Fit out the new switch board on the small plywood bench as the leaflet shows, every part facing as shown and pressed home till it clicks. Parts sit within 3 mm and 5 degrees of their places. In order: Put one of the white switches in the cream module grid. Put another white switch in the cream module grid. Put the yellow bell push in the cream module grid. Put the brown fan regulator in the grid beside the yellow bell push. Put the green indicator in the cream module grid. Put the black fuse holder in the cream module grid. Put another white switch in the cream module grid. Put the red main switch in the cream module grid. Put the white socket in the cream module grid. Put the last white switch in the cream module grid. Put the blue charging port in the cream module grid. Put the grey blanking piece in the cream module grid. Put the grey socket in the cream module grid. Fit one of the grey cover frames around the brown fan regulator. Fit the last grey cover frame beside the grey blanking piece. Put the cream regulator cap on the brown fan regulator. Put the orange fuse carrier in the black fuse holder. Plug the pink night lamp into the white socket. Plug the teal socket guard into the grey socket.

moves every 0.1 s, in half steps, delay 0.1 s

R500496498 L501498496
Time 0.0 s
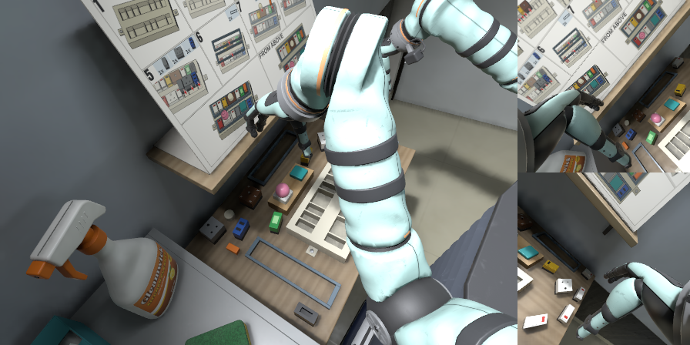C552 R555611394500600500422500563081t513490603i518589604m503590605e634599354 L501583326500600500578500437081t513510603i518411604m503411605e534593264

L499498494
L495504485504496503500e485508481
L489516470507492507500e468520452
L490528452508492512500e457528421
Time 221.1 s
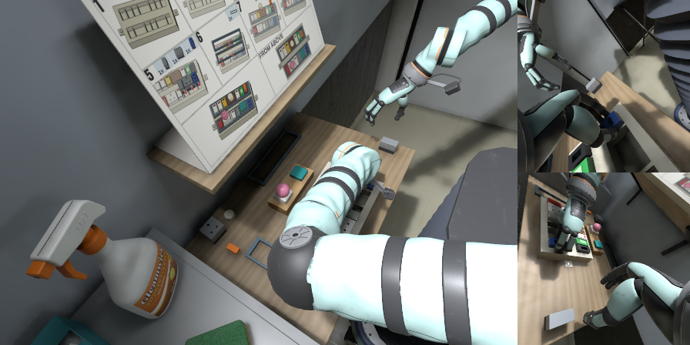C552 R569639389500600500400500495054t513506604i517573605m504573605e657574422 L552657352501600501443501418019t513477604i518445606m502445606e506584274

R519498493500558500500 L500492498t500502500i499498500m500498500
R520498491502562500500 L501482496t500504500i500496500m500496500
R520504491502560500500 L501470496m501497500
R516530493502546498500 L500454498t500502501i501498500
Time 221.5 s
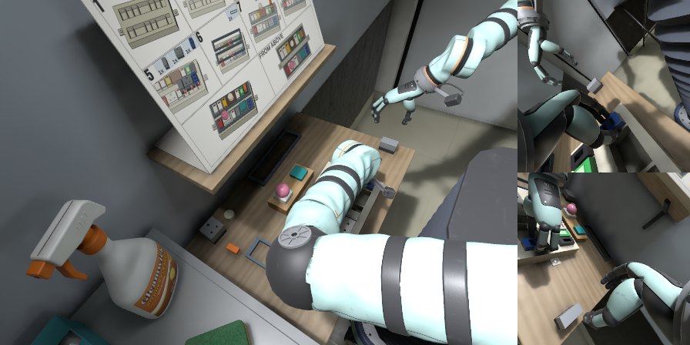C552 R574639388500600499407500536054t513506604i517573605m504573605e659583418 L552655352501600501443501418024t513479604i517442606m502442606e506583274

R509554494500530498500 L499440494500498500500i501500500
R505556495500514500500 L487432480500494500500t500499500
R503546496 L472436463500488500500
R503530496 L455460441500482500500
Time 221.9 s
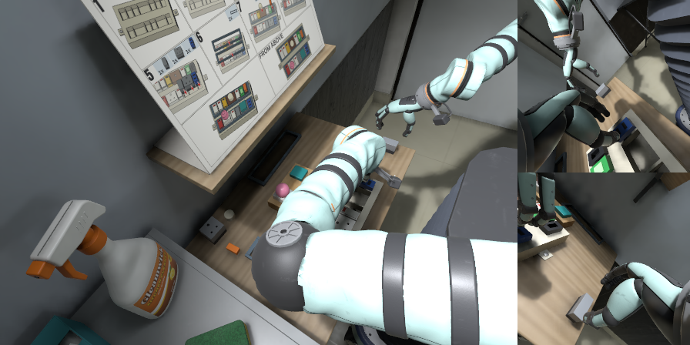C552 R576648387500600499419500558054t513506604i517573605m504573605e659595412 L551643350500600501445501416028t513481605i518441606m503440606e502575271

R501514496 L444484427498476500500
R501504496 L439498420498474500500
L437500420500474500500
R500498498 L439498422500474500500
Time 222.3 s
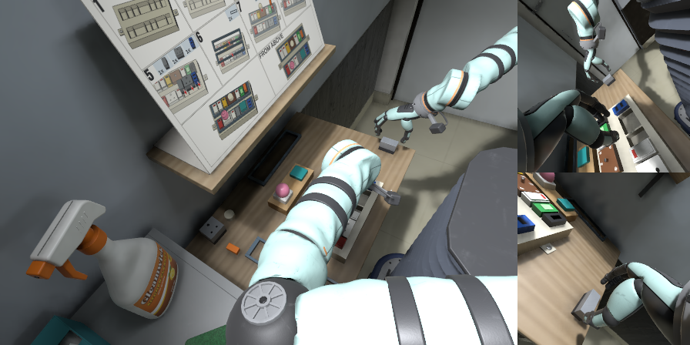C552 R576653387500600499419500558054t513506604i517573605m504573605e660597411 L539638336500600501460501408027t513480604i518441606m503440606e498570253

L440498424498474500500
L441500423498474500500
L441500423498474500500
L438498424498474500500
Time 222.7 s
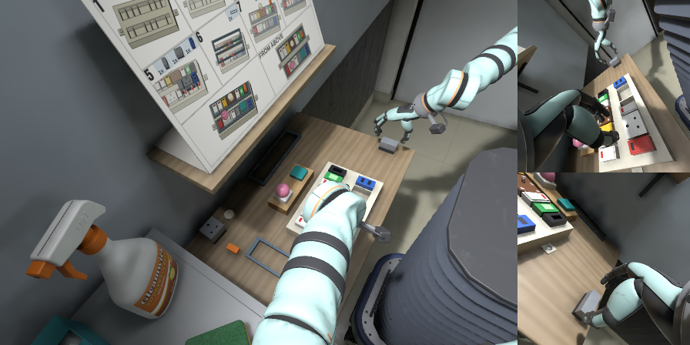C552 R576653387500600499418500558054t513506604i517573605m504573605e660597411 L526638319500600501479501402027t513480604i518441606m503440606e501566231

L440498424500474500500
L440498424500474500500
L440498424498474500500
L445498429498476502500
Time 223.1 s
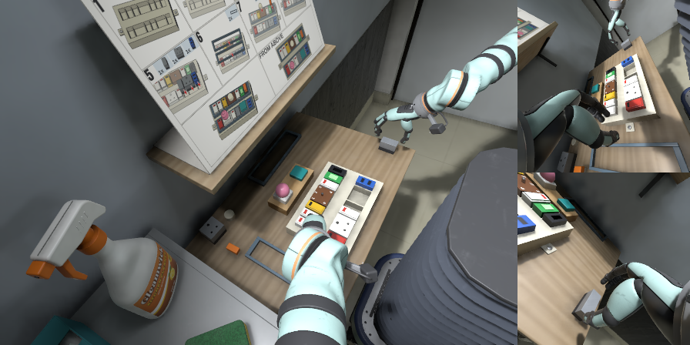C552 R576653387500600499418500558054t513506604i517573605m504573605e660597411 L512638302500600501499501400027t513480604i518441606m503440606e507558215

L452498439500480502500
L462498451500482500500
L472496465500486500500
L482496476
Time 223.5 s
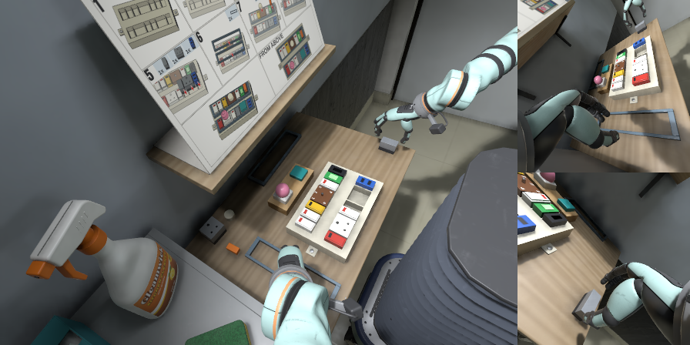C552 R576653387500600499418500558054t513506604i517573605m504573605e659597411 L501638288500600501515501401027t513480604i518441606m503440606e512552206

L490498486498496502500
hold
hold
hold
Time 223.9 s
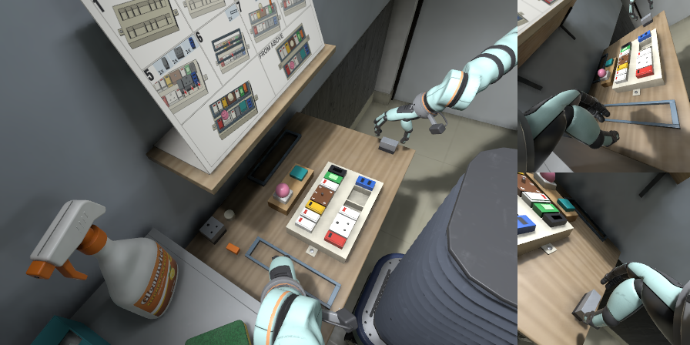C552 R576653387500600499418500558054t513506604i517573605m504573605e659597411 L498638285500600500519500402027t513480604i518441606m503440606e514550205

hold
hold
R502498502
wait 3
R504506501
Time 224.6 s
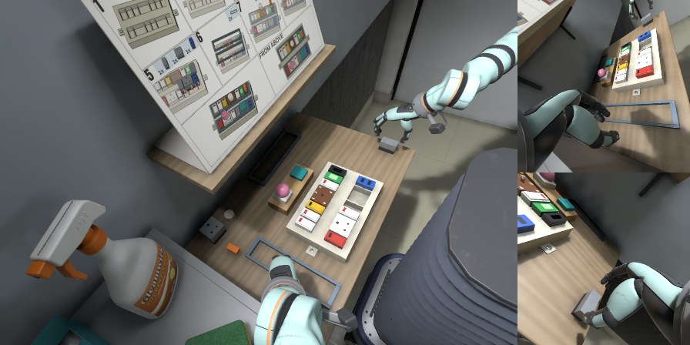C552 R576653387500600499418500558054t513506604i517573605m504573605e659597411 L498638285500600500519500402027t513480604i518441606m503440606e514550205

R504514501
R504520501502502498500
R504520501
R502516500e496502499 L502498500
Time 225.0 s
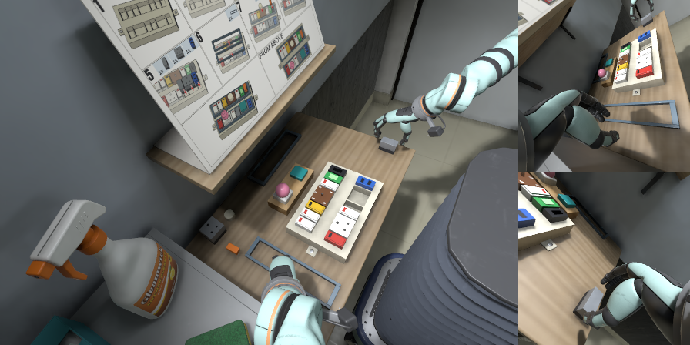C552 R576656387500600500419500558054t513506604i517573605m504573605e660598410 L498638285500600500519500402027t513480604i518441606m503440606e514550205

R502512500
hold
hold
hold
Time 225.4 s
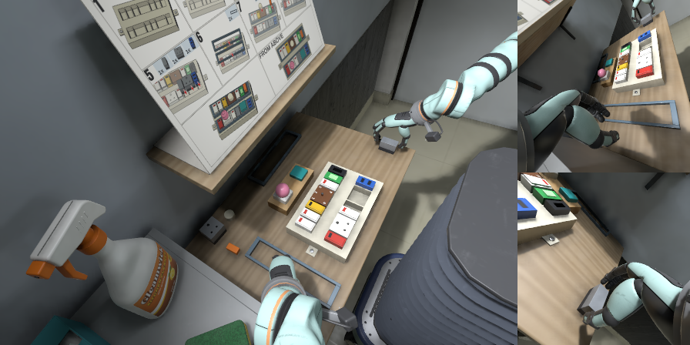C552 R576660388501600500419500559054t513506604i517573605m504573605e659599409 L498638285500600500519500402027t513480604i518441606m503440606e514550205

Rt500506500i500495500m500495500
hold
Rt500506500i500495500m500495500
Rt500505500i500495500m500495500
Rt500504500i500495500m500496500
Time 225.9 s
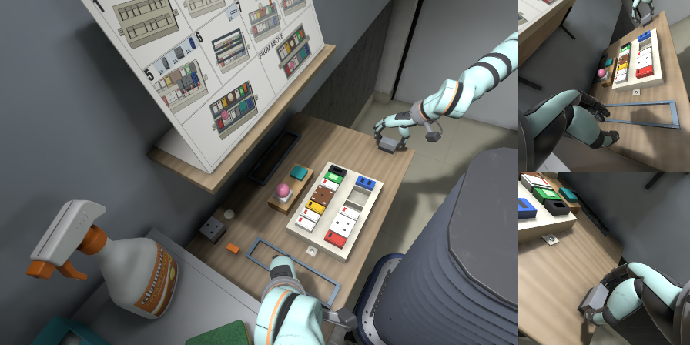C552 R576659388501600500419500559045t513511604i517568605m504568605e659599409 L498638285500600500519500402027t513480604i518441606m503440606e514550205

Rt500501500i500499500m500501500
Rt500509500i500496500m500499500
Rt501517497i500491498m500496499
Rt501521496i500487498m500493499
hold
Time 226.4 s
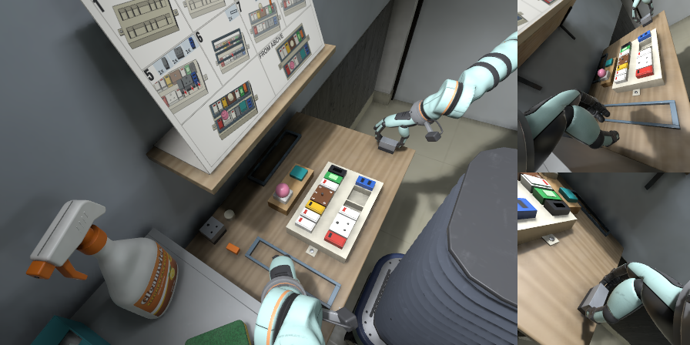C552 R576659388501600500419500559041t513513604i517566605m504567605e659599409 L498638285500600500519500402027t513480604i518441606m503440606e514550205

Rt501520496i500485498m500491499
hold
Rm500492498
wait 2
R502482498
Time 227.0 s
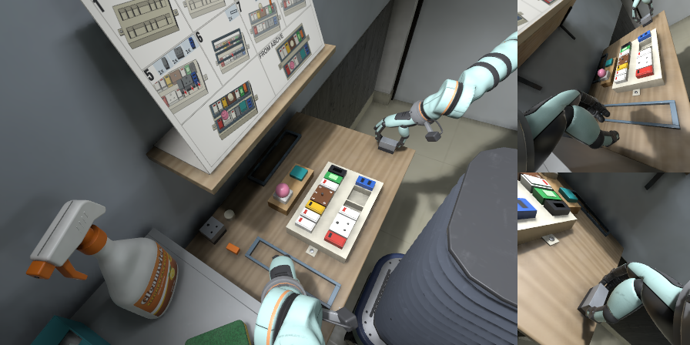C552 R576659388500600500419500559040t513513605i518565606m504566605e659599409 L498638285500600500519500402027t513480604i518441606m503440606e514550205

R502462498
R500444498
R497436491500500502500
R478444466498500502500
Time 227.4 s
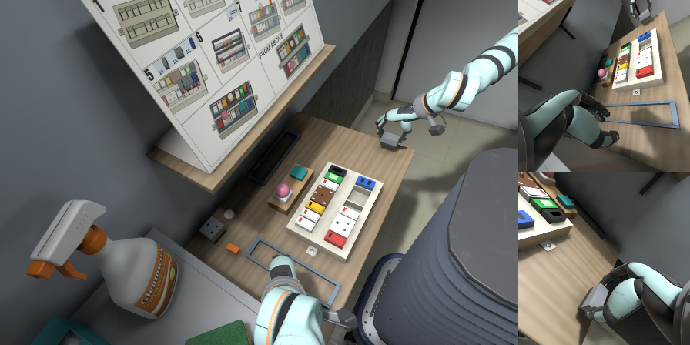C552 R576652387500600500419500559040t513513605i518565606m504566605e659597411 L498638285500600500519500402027t513480604i518441606m503440606e514550205

R456458437495498503500e438542485
R445478421493498503500t502521495i499486497e422558470
R442492415493498503500e418564457
R442496413493498503500e418558449
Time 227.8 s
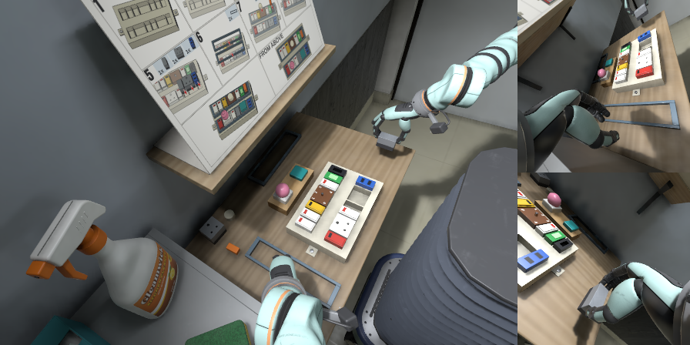C552 R568644376498600497419500558040t513513605i518565606m504566605e648604408 L498638285500600500519500402027t513480604i518441606m503440606e514550205

R440496414491498503500
R440496414490498500500
R444496415490498500500e421532439
R449496422490498500500e430520447
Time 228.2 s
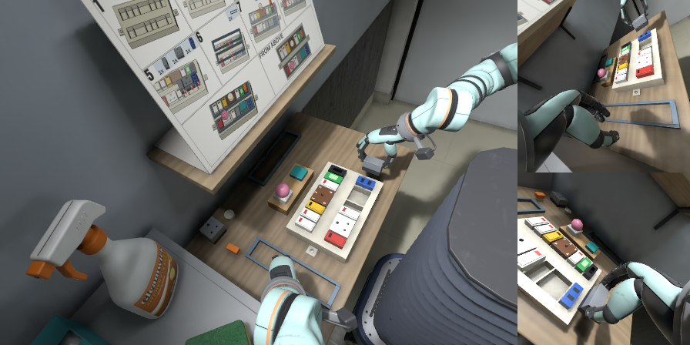C552 R554644356498600491418504557040t513513604i517565605m504566605e630616395 L498638285500600500519500402027t513480604i518441606m503440606e514550205

R453498433490498498500e442512451
R463496447492498501500e454506459
R475496459496498501500e466502472
R486498475
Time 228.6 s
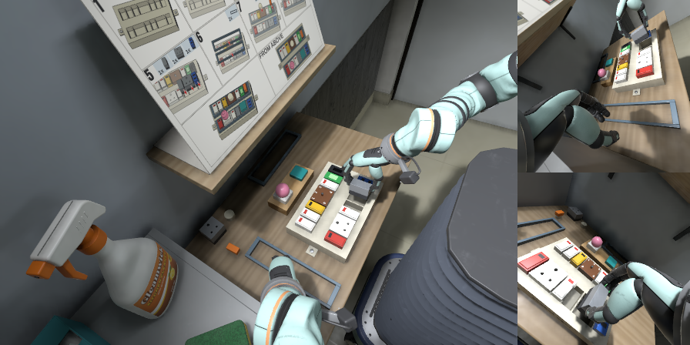C552 R544644341499599484417508555040t513513604i517565605m504566605e617619383 L498638285500600500519500402027t513480604i518441606m503440606e514550205

R492498486498500502500
R497502495
R502506500498500500500
hold
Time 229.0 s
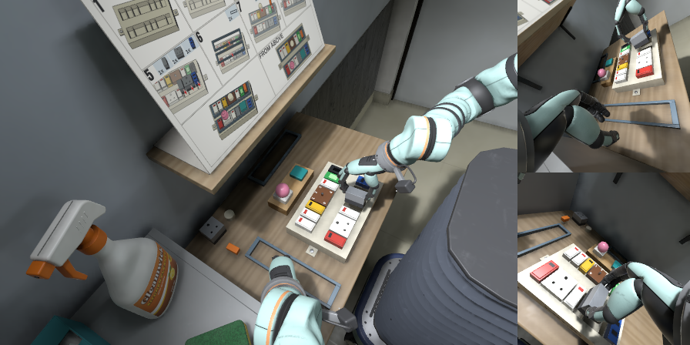C552 R541644337499599483417509555040t513513604i517565605m504566605e614620381 L498638285500600500519500402027t513480604i518441606m503440606e514550205

R502500500
hold
hold
hold
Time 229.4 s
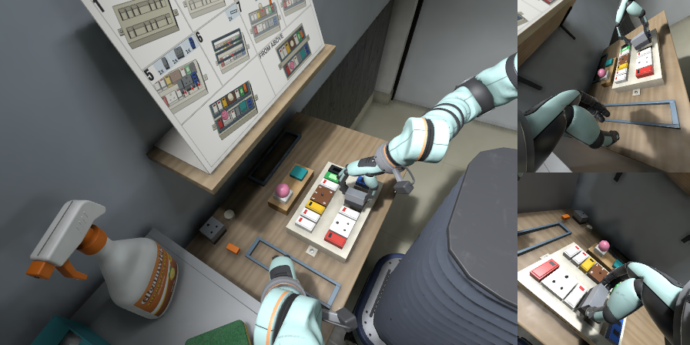C552 R541645337499598482417509555040t513513604i517565605m504566605e614620381 L498638285500600500519500402027t513480604i518441606m503440606e514550205

R502498500
R502504500
R502508500
R502508500
R502508500500498502500
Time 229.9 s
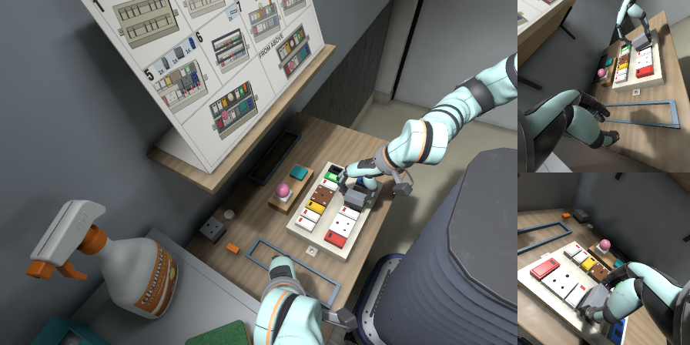C552 R541647337500598482417509555040t513513604i517565605m504566605e614620381 L498638285500600500519500402027t513480604i518441606m503440606e514550205

R504508501
R504508501
R502508500
R502508500
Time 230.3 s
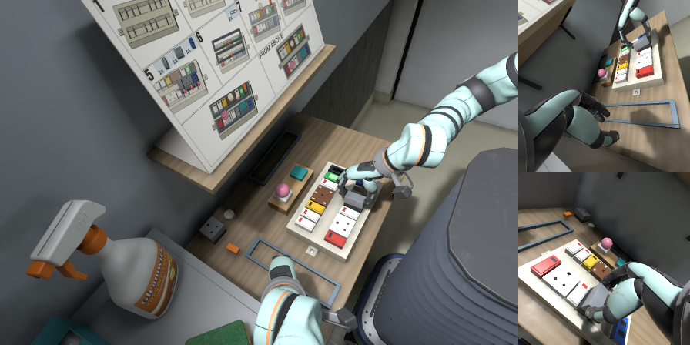C552 R541649337499598482416509554040t513513604i517565605m504566605e615619382 L498638285500600500519500402027t513480604i518441606m503440606e514550205

R502508500
R502506502
R501502506
R501500508504502501500
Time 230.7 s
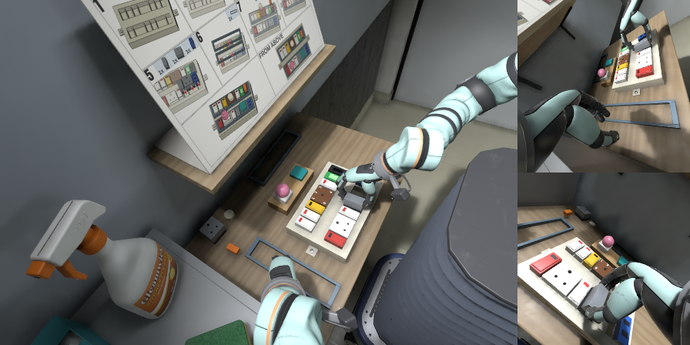C552 R541651337499598482416509554040t513513604i517565605m504566605e615619382 L498638285500600500519500402027t513480604i518441606m503440606e514550205

R502502502513502498500
R501504494523500498500
R500504490522500500500e480504474
R500506490516502499500e483502481
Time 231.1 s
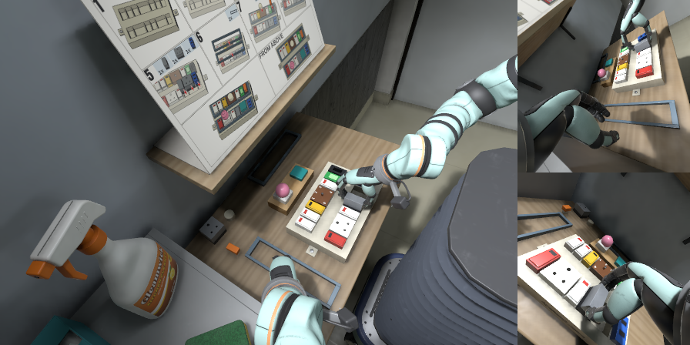C552 R541652337499600493417503555040t513512604i517564605m503565605e614620379 L498638285500600500519500402027t513480604i518441606m503440606e514550205

R501508492513500498500i500489498m500495499e489502484
R502498502498500500500
R501498504492500501500
hold
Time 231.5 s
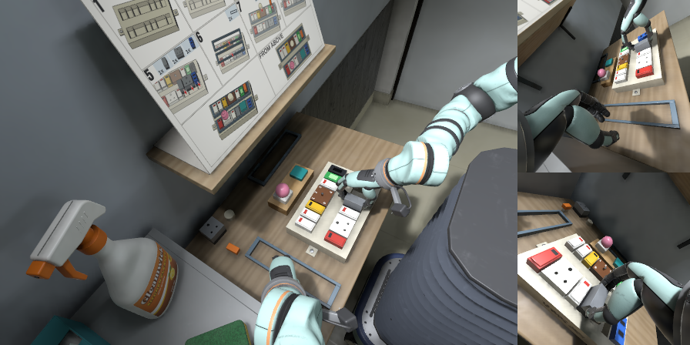C552 R541651336500600497417502556040t513513604i517565605m503565605e612620377 L498638285500600500519500402027t513480604i518441606m503440606e513551205

hold
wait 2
R501496504
R501490504
hold
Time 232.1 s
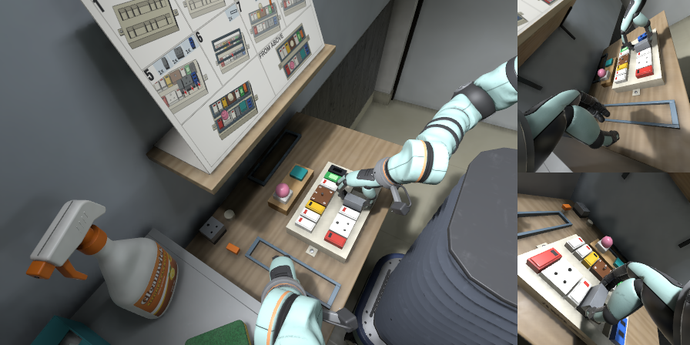C552 R541651337500600496417502556040t513513604i517565605m503565605e613620378 L498638285500600500519500402027t513480604i518441606m503440606e513551205

hold
hold
hold
hold
R502496500496500501500
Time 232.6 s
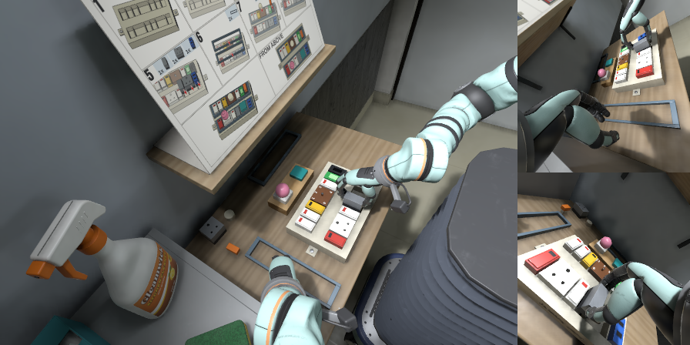C552 R540651337500600496417502556040t513513604i517565605m503565605e613620378 L498638285500600500519500402027t513480604i518441606m503440606e514550205

R504496501488498500500
R506496503484496499500
R504494503484496501500
R504496501488498500500
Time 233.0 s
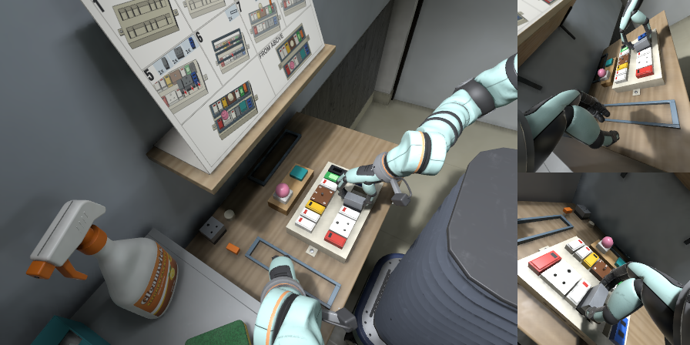C552 R541650337500599488416507554040t513513604i517565605m503565605e614620380 L498638285500600500519500402027t513480604i518441606m503440606e514550205

R504504501
R502506502
R501502506
R501500508504500501500
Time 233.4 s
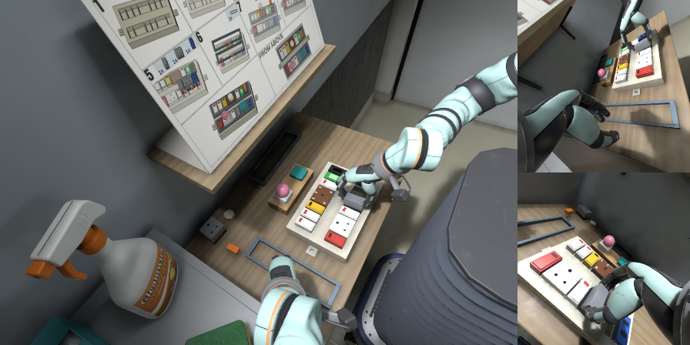C552 R541651337500599484416509553040t513513604i517565605m503565605e615619382 L498638285500600500519500402027t513480604i518441606m503440606e514550205

R500502500514502500500
R501502492524502500500
R502504490522500500500
R502504490516500499500t500522496i500487498e485502481
